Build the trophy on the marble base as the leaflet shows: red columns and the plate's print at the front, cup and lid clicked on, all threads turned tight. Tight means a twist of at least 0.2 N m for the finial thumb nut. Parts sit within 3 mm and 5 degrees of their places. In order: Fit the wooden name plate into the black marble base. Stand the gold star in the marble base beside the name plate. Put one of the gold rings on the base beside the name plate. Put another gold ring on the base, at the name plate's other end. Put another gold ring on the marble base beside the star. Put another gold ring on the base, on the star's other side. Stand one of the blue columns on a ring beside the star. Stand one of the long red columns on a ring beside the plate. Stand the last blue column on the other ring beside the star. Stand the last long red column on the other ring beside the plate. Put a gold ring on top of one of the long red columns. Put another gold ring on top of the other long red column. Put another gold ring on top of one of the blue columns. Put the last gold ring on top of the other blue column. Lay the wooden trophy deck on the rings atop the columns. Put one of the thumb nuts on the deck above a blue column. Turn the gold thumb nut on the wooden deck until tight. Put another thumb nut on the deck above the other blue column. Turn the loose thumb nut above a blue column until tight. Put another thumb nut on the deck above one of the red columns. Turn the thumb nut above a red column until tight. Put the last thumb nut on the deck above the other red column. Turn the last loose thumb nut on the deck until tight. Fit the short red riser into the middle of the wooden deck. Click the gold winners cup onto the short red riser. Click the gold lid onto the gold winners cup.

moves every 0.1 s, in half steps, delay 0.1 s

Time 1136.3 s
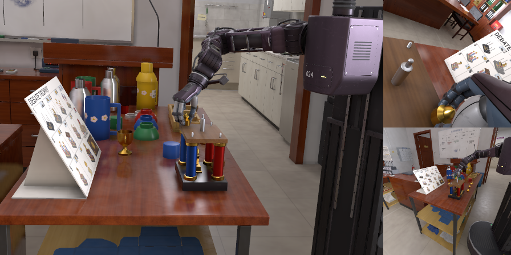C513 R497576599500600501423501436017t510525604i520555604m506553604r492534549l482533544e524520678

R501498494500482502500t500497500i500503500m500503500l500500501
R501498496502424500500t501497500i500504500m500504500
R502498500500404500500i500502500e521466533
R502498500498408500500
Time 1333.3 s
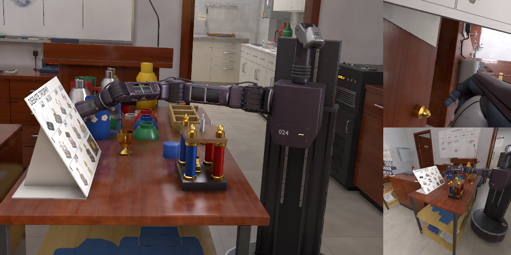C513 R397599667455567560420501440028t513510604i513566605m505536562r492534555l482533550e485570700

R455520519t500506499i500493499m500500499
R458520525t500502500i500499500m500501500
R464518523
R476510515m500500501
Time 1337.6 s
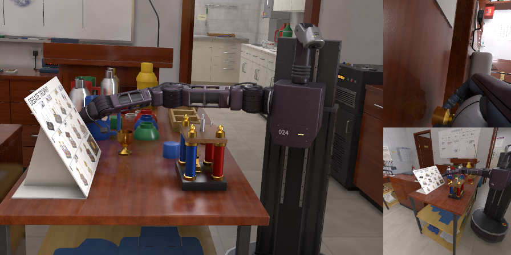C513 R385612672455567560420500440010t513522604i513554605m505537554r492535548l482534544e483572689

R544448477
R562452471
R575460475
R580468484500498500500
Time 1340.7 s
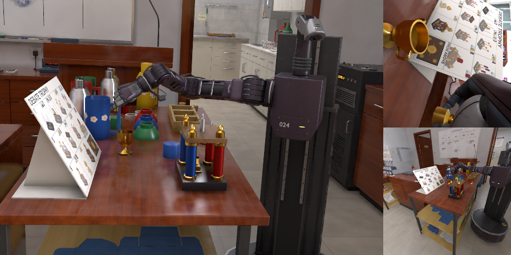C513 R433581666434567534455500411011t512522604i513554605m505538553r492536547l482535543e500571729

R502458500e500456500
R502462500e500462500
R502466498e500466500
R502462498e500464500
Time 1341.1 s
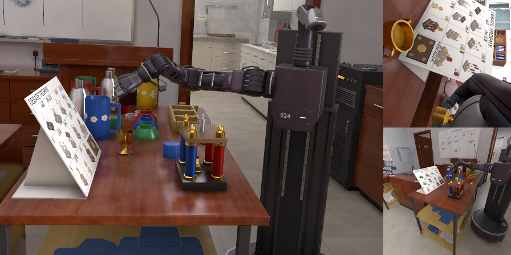C513 R433573666434567534455500411011t512522604i513554605m505538553r492536547l482535543e500562729

R502462498e500462500
R502464500e500464500
R502466500e502466500
R502462498e500462500
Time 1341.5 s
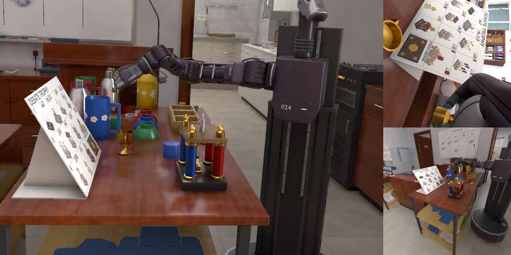C513 R433565666434567534455500411011t512522604i513554605m505538553r492536547l482535543e500554729

R502458498e500460500
R502462498e500462500
R502462500e500462500
R502464500e500464500
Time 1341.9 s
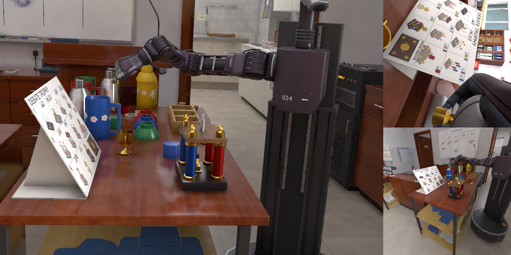C513 R433557666434567534455500411011t512522604i513554605m505538553r492536547l482535543e500546729

R502466498e500466500
R502468498e500468498
R502476498e502466502
R502486500
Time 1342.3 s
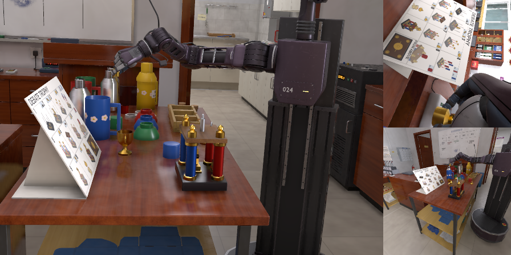C513 R433550666434567534455500411011t512522604i513554605m505538553r492536547l482535543e500539729

hold
R502500498
hold
hold
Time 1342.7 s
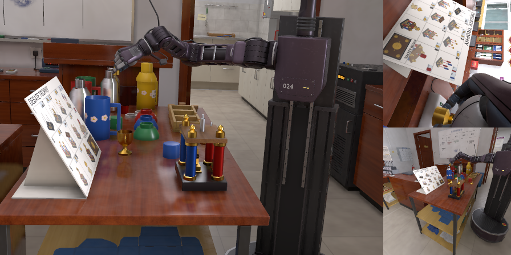C513 R433549666434567534455500411011t512522604i513554605m505538553r492536547l482535543e500536729

hold
R520520466500498500500
R535544432500496500500
R542556416500494500500
R544556416500494500500
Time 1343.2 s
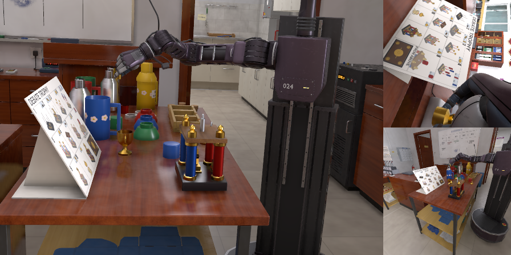C513 R435552662433567533455500410011t512522604i513554605m505538553r492536547l482535543e498535727

R545556418500494500500
R545556418500494500500
R545556418500494500500
R543554418500494500500
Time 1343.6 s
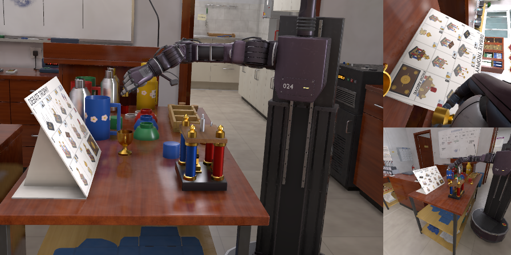C513 R445566642432566530459500409011t512522604i513554605m505538553r492536547l482535543e492533717

R545556418500494498500
R544558422500494498500
R539564429500494500500
R533570438
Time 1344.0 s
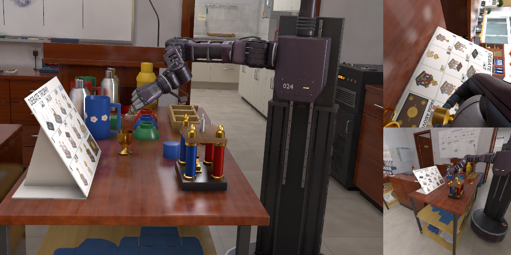C513 R453577627431567528463500407011t512522604i513554605m505538553r492536547l482535543e485530700

R526580454500496500500e487504425
R517584472
R510584488
R505584497
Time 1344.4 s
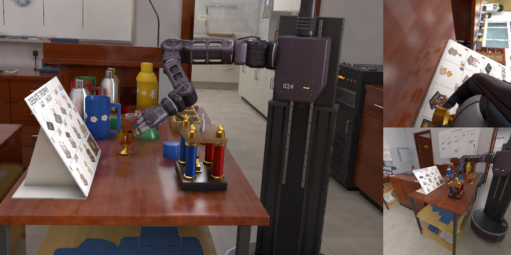C513 R459595615430566526465500406011t512522604i513554605m505538553r492536547l482535543e482532683

R502576500
R502564500
R502544502
R502526502
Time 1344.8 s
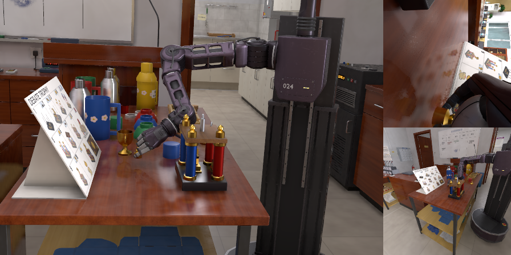C513 R460610615430567526465501406011t512522604i513554605m505538553r492536547l482535543e483538675

R502512502
R502502500
hold
hold
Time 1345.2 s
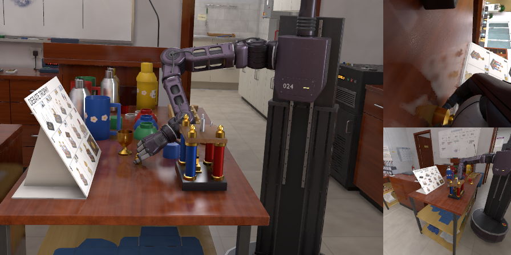C513 R460615615430567526466500406011t512522604i513554605m505538553r492536547l482535543e483540674

hold
hold
R502498502
hold
R502498502
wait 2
Rt501510497i501492498
Rt500503499i500497499
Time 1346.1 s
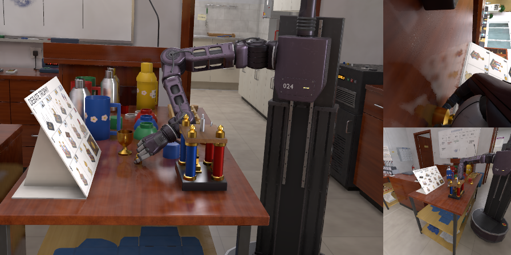C513 R460615615430567526466500406011t512522604i513554605m505538553r492536547l482535543e483540674

Rt500499500i500501500
Rt500497500i500503500
Rt500495500i500505500
Rt500491500i500510500m500499504r500500503l500499503
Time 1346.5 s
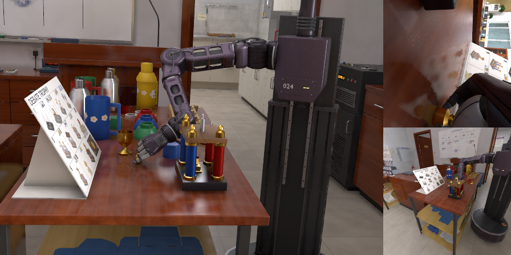C513 R460615615430567526466500406014t512521604i513556605m505538553r492536547l482535543e483540674

Rt500493500i500508500m500499506r500499503
Rt501496500m500499506r500498506l501498505
Rm500500505r500499503l500500503
Rl500500502
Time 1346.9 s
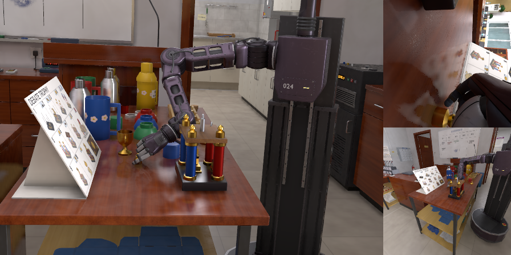C513 R460615615430567526466500406025t512513604i512565605m505536558r492535549l482534545e483540674

Rm500500502r500500502l500500501
Rl500500501
Rm500500501l500500501
Rr500500502l500500501
Rl501499501
Rl501499501
R502484500500500498500
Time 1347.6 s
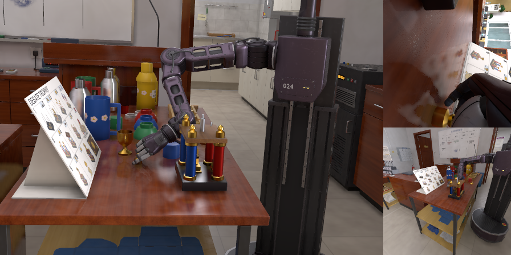C513 R460615615430567526466500406026t513512604i512566605m505536562r492534555l482533549e483540674

R500462500496500493500
R500454500493500485500
R498462502491502475500
R496474503489502467500
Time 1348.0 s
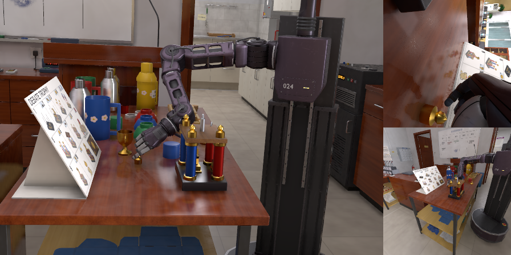C513 R460610615434571524466500406026t513512604i512566605m505536562r492534555l482533550e483537679

R496482503487500466500
R498484500485500466500
R498486500487502466500
R496488501487502466500
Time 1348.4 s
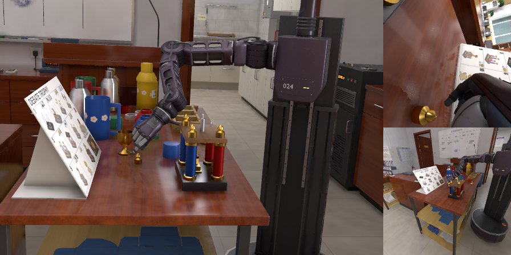C513 R460606615453587518465501406026t513512604i513566605m505536562r492534555l482533550e483533688

R496490503487502466500
R498490502486500468500
R498488502486500468500
R496490503487502468500
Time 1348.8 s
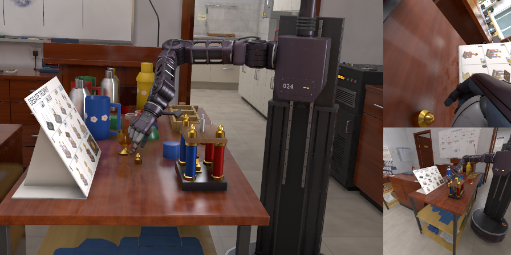C513 R460604615476597510464501407026t513512604i513566605m505536562r492534555l482533550e483532693

R496492503487502466500
R496492501489502474500
R498494500493500487500
hold
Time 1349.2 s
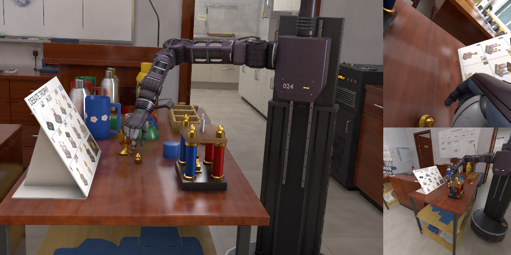C513 R459603616497600502464501407026t513512604i513566605m505536562r492534555l482533550e484531696

hold
R504500499
hold
Rt500498501i501504501m500500504
Rt500491501i503511501m499504519
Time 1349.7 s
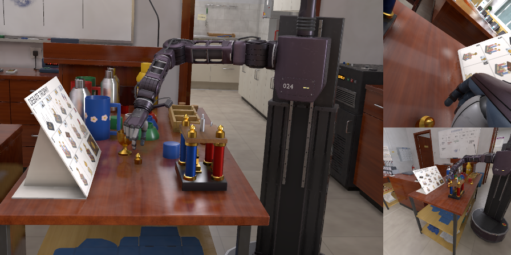C513 R459602616500600500464500407026t513512604i513566605m505536562r492534555l482533550e484531696

Rt500483500i504516500m499520535
Rt500481498i505516499m500546536
Rt500486498i504512498m501544522
Rm501532506
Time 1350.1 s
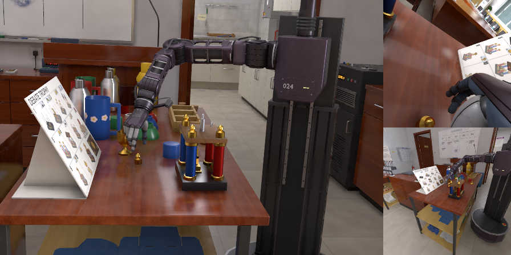C513 R459602616500600500464500407070t513494604i518585605m504567604r492534555l482533550e484531696

Ri502502499m501514499
Rm500506499
Rt500505501i501496500m500494500
Rt500516501i500490500m500487500
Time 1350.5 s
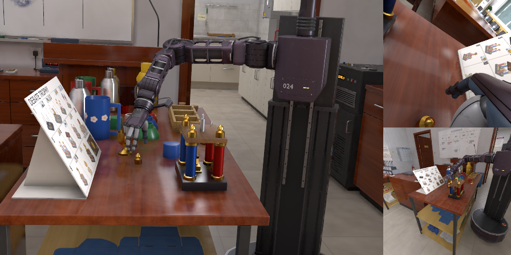C513 R459602616500600500464500407081t513490603i520586605m505589605r492534555l482533550e484531696

Rm500488500
Rt500511500i500494499m500488500
Rt500511500i500492499m500488500
Rt500506500i500490500m500493500
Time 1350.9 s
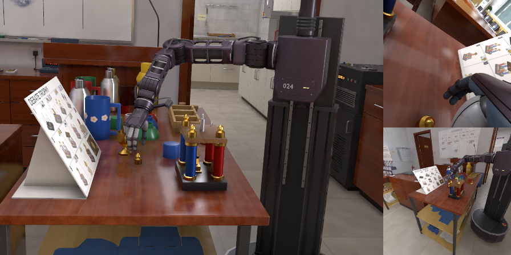C513 R459602616500600500464500407055t513506605i520575606m505572605r492534555l482533550e484531696

Rt500505500i500492500m500495500
Rt500503500
Rt500504500m500497500
Rt500501500m500499500
R502504500t500503499i500497499m500498499
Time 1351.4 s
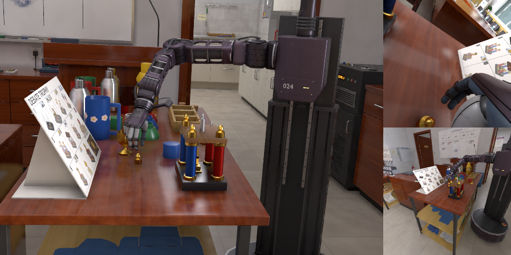C513 R459602616500600500464500407039t513514605i520565606m505565605r492534555l482533550e484531696

R502530498t500499500i500499500m500501500
R502556498t500499500m500501500
R502560500500502500500i500501500e492506469
R502546500
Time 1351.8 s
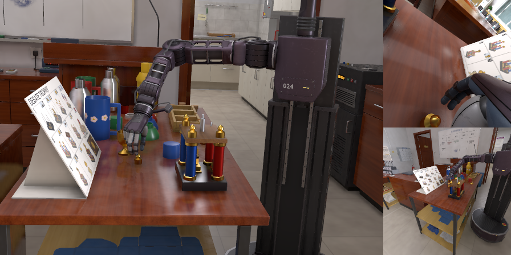C513 R459608615500600501464501407038t513514604i520564606m505565605r492534555l482533550e483533693

R502524500
hold
hold
Rt500505500i500495500m500496500
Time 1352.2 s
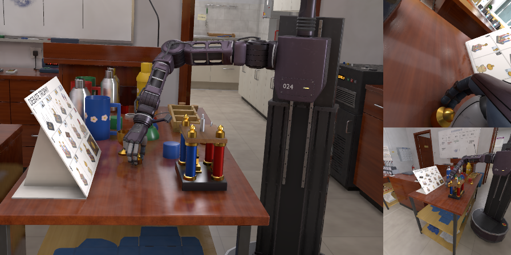C513 R459615615500600500463500407038t513514604i520564605m505565605r492534555l482533550e483533690

hold
Rt500505500i500495500m500496500
Rt500504500i500495500m500496500
Rt500504500i500495500m500496500
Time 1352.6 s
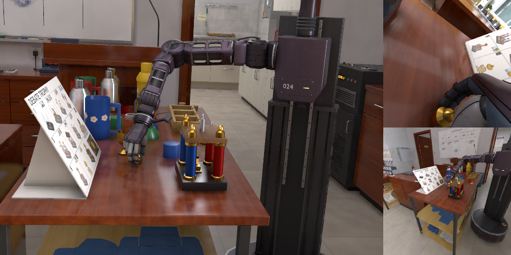C513 R459615615500600500463500407029t513518604i520560605m505561605r492534555l482533550e483533690

Rt500504500i500495500m500496500
Rt500504500i500495500m500496500
Rt500499500i500500499m500496500
Rt500499500i500501500m500496501
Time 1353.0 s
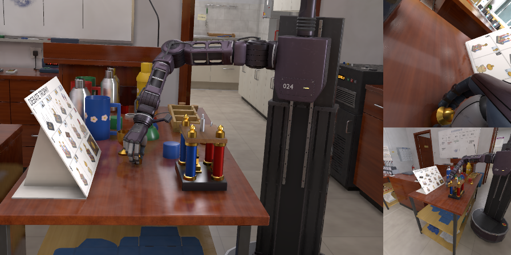C513 R459615615500600500463500407021t513521605i520555605m505555605r492534555l482533550e483533690

Rt500503499i500498500m501500500
Rt501510498i499495499m500499499r500500499l500500499
Rr500500497l500500498
Rt500507499
Rt500507499i500495499m500497499r500500498l500500498
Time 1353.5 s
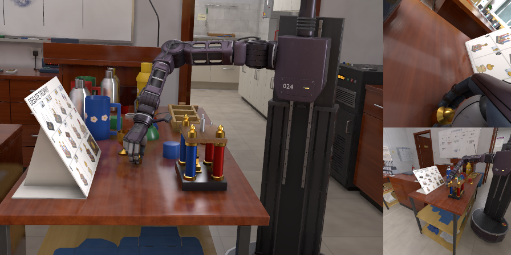C513 R459615615500600500463500407020t513522604i520554605m505555605r492534554l482533549e483533690

Rt500509498m500496498r500500498l501500498
Rt501509498r500500498
Rt501510498i499494499r500500498l500500498
Rm500496499r499500498
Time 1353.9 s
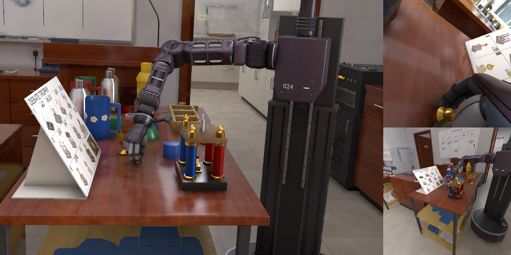C513 R459615615500600500463500407019t512523605i521554605m505555605r492534551l483533547e483533690

R502492500500498500500t501509498r499500498l500501498
R502482500500494500500
R502460500500486502500
R502436500500478502500r500501499l500501499
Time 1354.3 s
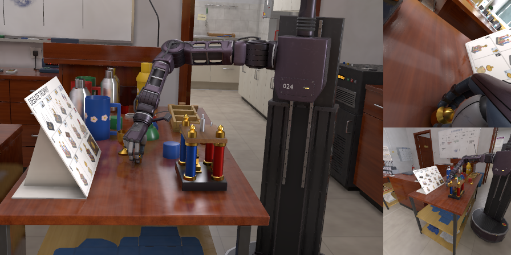C513 R459613615500600500465500406019t512523605i521554606m505555605r491534549l482534544e483533691

R502414500500470500500
R504396499500460498500t502510497m500495498r500501499
R510388498500450498500t502511497i499494498r500501499l500501499
R517386495500444500500t502513497i498493498m500494498
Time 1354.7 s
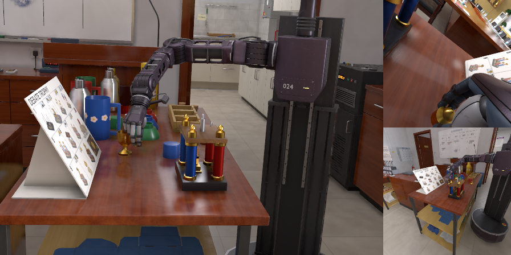C513 R459599615500600500481500402019t513523605i521554606m505555605r492535548l482534544e484530697

R535394491500442500500r500501499
R560410484502440500500
R581428478502440500500
R597448473502444500500
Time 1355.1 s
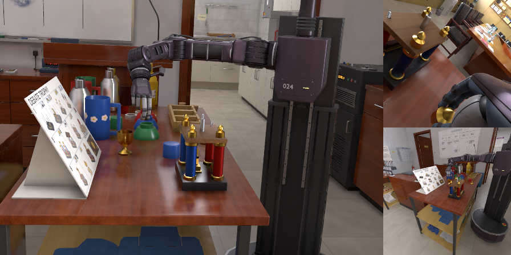C513 R466575614499600500527500404018t513523605i520554606m505555605r492536547l482535543e484528696

R606460471502446500500
R608464470502450500500e497480462
R608466470502450498500e495476456
R608466470502448498500t500512496e497472445
